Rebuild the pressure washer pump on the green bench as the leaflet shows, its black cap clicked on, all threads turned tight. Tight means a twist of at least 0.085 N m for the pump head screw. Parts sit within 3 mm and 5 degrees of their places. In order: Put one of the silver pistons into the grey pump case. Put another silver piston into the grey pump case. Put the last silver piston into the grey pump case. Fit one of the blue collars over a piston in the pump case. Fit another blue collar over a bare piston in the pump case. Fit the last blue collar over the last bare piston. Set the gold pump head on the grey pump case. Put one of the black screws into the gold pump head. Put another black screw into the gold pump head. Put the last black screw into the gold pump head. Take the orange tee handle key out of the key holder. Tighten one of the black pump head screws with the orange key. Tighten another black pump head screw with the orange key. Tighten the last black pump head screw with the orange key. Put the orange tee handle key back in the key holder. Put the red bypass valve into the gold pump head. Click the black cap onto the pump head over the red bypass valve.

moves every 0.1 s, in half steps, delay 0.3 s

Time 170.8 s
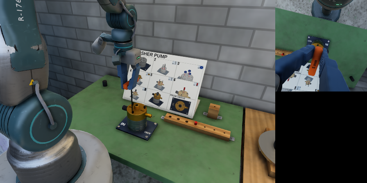C531 R482585403500600500411499546018e446456342

R526498500499382497500
R526498506499382497500
R523498512499382497500
R522498516500382500500
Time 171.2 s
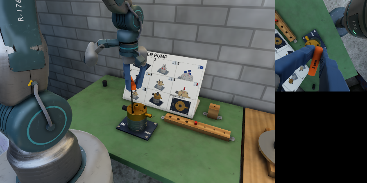C531 R487585401499600500406499466018e447456343

R517498520500382500500
R511498520501394498500
R506498516501418498500
R501496509501448498500
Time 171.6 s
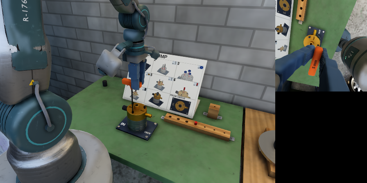C531 R492585403499600500461499408018e450457346

R498496504501476498500
R497496501501492498500
hold
R499498497
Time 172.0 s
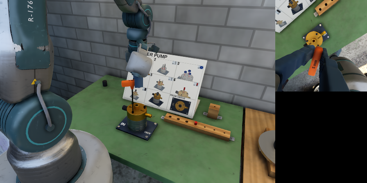C531 R495585407500600499520500402018e452458349

hold
hold
R498500499500498500500
R496502498
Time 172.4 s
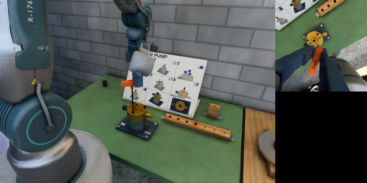C531 R494585407500600500523500403018e452458349

R496504498
R497504497
R499504497500502500500
R499504497500508500500
R497504492500522500500
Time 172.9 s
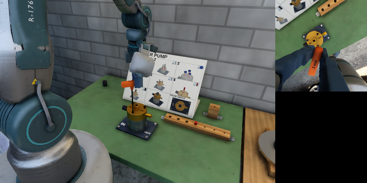C531 R494586407500600500524500403018e452458349

R495500487500540500500
R491500479500572500500
R484500476499598502500
R480500476499614502500
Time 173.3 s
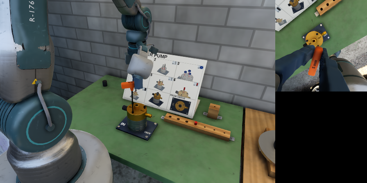C531 R494587406500600500518500402018e452458349

R475500481499616502500
R473500487498616504500
R471500492500616504500
R470500498502618505500
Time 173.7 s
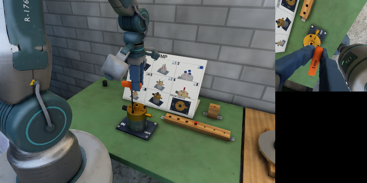C531 R492587402501600501457501410018e450457346

R471500503502618505500
R472500510502616505500
R474500515503616503500
R479500519503616503500
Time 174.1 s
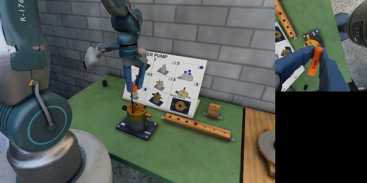C531 R487587401502600500405502469018e447456344

R484500524505616504500
R489500526506618502500
R493500527504618502500
R499500528504616500500
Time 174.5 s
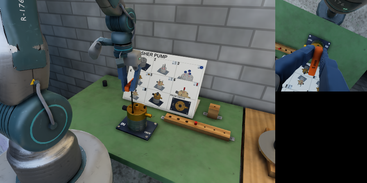C531 R482587403501600498412502548018e447457345

R506500526504616500500
R511500524504618500500
R517500522504618500500
R521500517503618499500
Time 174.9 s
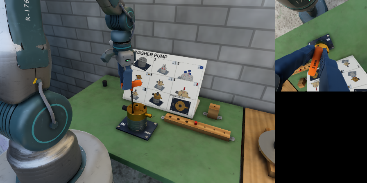C531 R481587409500600498475502597018e448457349

R525500513503618497500
R527500507503618497500
R528500501502616496500
R528500495501616498500
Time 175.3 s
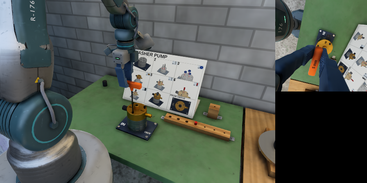C531 R484587413499600499554502584018e450458352

R526500489501614498500
R521500487499596497500
R513498490499572497500
R505492493499538497500
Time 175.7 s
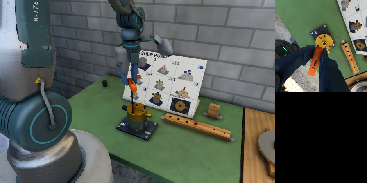C531 R489587414499600500598501519018e452459353

R502486496498510499500
R496482500498484499500
R492486503498466499500
R484492508500432500500
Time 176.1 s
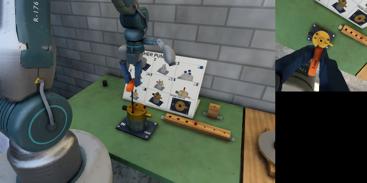C531 R492587413500600500594500467018e453459353

R477496508500402500500
R472498505502386501500
R470498498502384501500
R471498492502382501500
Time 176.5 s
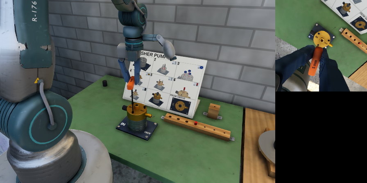C531 R491585413500600499600500490018e452459352

R473498487500382500500
R476498484500382500500
R481498479500382500500
R485498474500382500500
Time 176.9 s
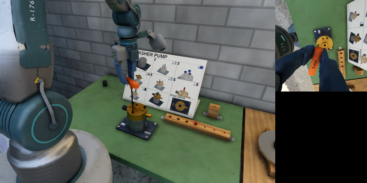C531 R485585414500600500576500565018e449458351

R490498472500384500500
R495498470500384500500
R502498470499382502500
R507498473497382501500
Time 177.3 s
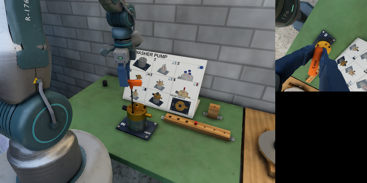C531 R481585410501600500503500600018e447457347

R513498475498382499500
R516498476498382499500
R519498480500382500500
R524498484500382500500
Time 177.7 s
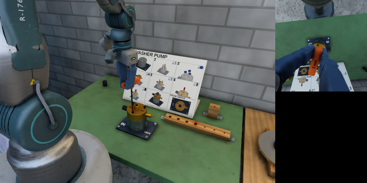C531 R481585405500600500429499571018e446456344

R527498492498382499500
R528498496499380497500
R527498503499380497500
R525498508501382498500
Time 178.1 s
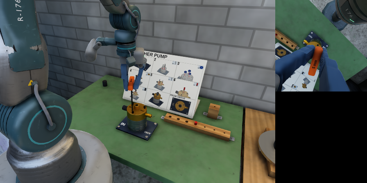C531 R485585401499600501400499496018e446456342

R522496514500382500500
R518498518498382499500
R515498521499386497500
R508498518501406498500
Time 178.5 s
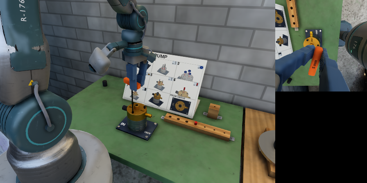C531 R491585402499600500435500424018e449457345

R504496512503432499500
R500496506501464498500
R499498502501486498500
R498498499500496500500
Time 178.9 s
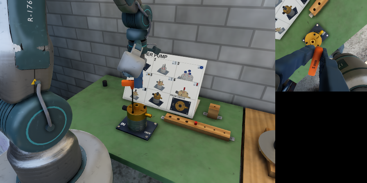C531 R494585406499600499506499400018e452458348

hold
hold
hold
R496500498
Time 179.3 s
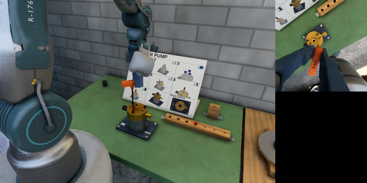C531 R495585407500600500523500403018e452458349

R496502498
R496506498
R496506498
R496506498
R497504497500506500500
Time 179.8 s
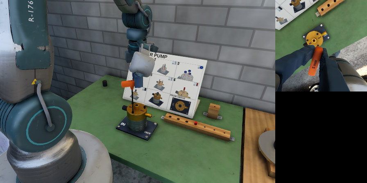C531 R494586407500600500523500403018e452458349

R497502492500522500500
R495500487499542502500
R489500480499572502500
R484500476499600502500
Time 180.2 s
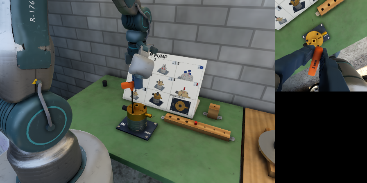C531 R494587407500600500522500402018e452458350

R478500475499616502500
R474500480500618504500
R471500486500618504500
R468500493500620504500
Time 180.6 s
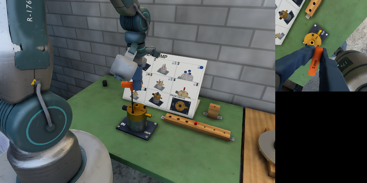C531 R493587404501600500476500403018e451457347

R468500499500620504500
R470500505502618505500
R472500510504618506500
R474500515504620506500
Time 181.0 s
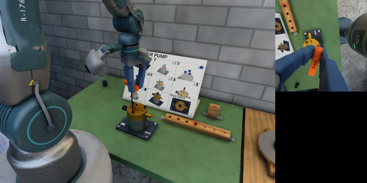C531 R488587401502600500412502453018e448457344

R478500521505620504500
R483500525503620503500
R490500528505618504500
R497500529506618502500
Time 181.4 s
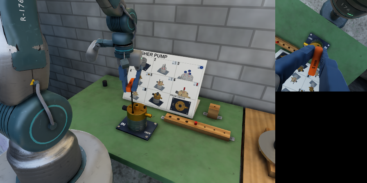C531 R483587403501600499406502533018e447456344

R502500527506620500500
R506500526504620500500
R513500525504620500500
R517500520504616500500
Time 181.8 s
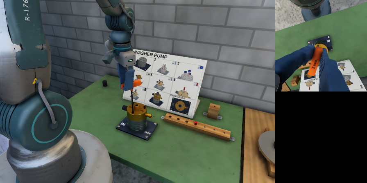C531 R481587408500600498461502592018e448457348

R516500513504598500500
R512498507503572499500
R506492502503538499500
R500486500501510498500
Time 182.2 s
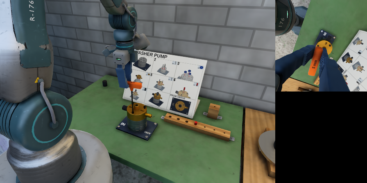C531 R483587413500600499542501591018e450458351

R494482498500486500500
R491486496500466500500
R487492490500438500500
R483496484500414500500
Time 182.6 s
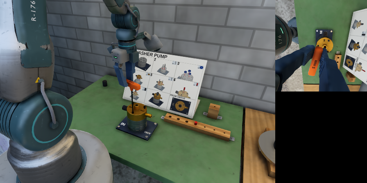C531 R485586414500600500569500573018e450458351

R483498478500400500500
R487498475500398500500
R491498475500396500500
R496498474500396500500
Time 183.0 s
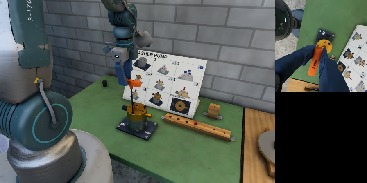C531 R482585412500600500536500593018e448457349

R502498475499396502500
R506498474499398502500
R510498476500398500500
R512498477499400497500
